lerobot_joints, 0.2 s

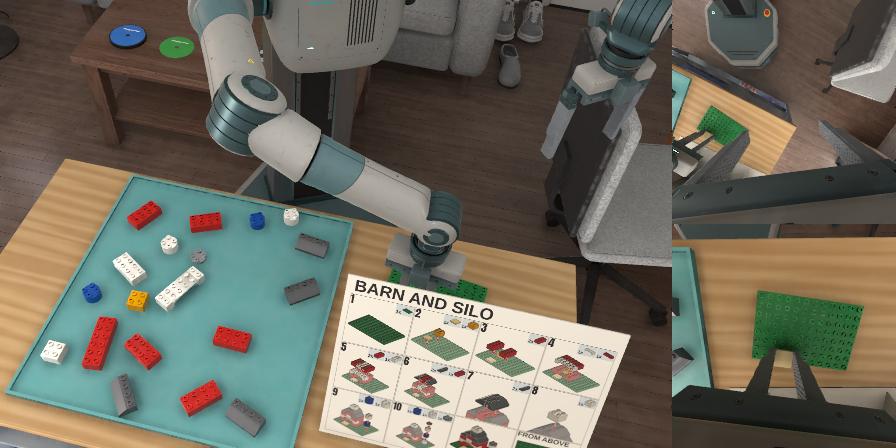R joints 99 7 -117 76 -74 68 -79, 665 11 32, 0 0 -100, 59 81 0, 31. L joints 114 55 -93 106 108 -102 62, 549 330 288, 0 0 -100, -15 99 0, 128. Torso joints 614. Base. Camera 1213 -349 1064, -58 20 -79, 26 96 6
{"right_j1.pos": 99.2, "right_j2.pos": 6.5, "right_j3.pos": -117.0, "right_j4.pos": 76.1, "right_j5.pos": -73.9, "right_j6.pos": 67.5, "right_j7.pos": -79.5, "right_grip.pos": 25, "left_j1.pos": 114.2, "left_j2.pos": 54.7, "left_j3.pos": -93.3, "left_j4.pos": 106.1, "left_j5.pos": 107.9, "left_j6.pos": -101.9, "left_j7.pos": 61.5, "left_grip.pos": 100, "t1.pos": 614.3, "forward.pos": 0.0, "left.pos": 0.0, "turn_left.pos": 0.0}

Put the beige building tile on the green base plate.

{"right_j1.pos": 98.2, "right_j2.pos": 6.3, "right_j3.pos": -116.9, "right_j4.pos": 75.1, "right_j5.pos": -73.7, "right_j6.pos": 67.3, "right_j7.pos": -80.4, "right_grip.pos": 23, "left_j1.pos": 114.2, "left_j2.pos": 54.7, "left_j3.pos": -93.3, "left_j4.pos": 106.1, "left_j5.pos": 107.9, "left_j6.pos": -101.9, "left_j7.pos": 61.5, "left_grip.pos": 100, "t1.pos": 614.3, "forward.pos": 0.0, "left.pos": 0.0, "turn_left.pos": 0.0}
